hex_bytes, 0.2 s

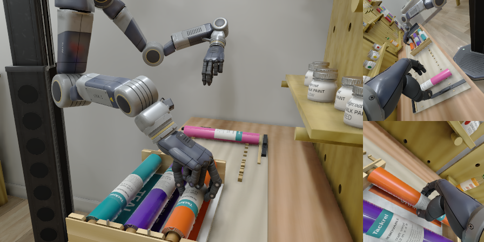R 36 316 515, 6 100 -4, 95 -7 -31, 38, tips 14 20 124, 23 72 125, 7 73 125, -10 43 56, -22 42 51. L 112 167 1089, -1 100 -3, 29 3 96, 54, tips 15 -12 124, 24 -81 125, 6 -81 125, -10 -41 66, -21 -39 59. Base. Camera 395, 1 29 96, 100 -2 0

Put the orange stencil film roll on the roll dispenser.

7F97F6875800800800C258008008008008008008008008008008008008008008008008008008008008006F4800800800800800800800800800800800800800800800800800800
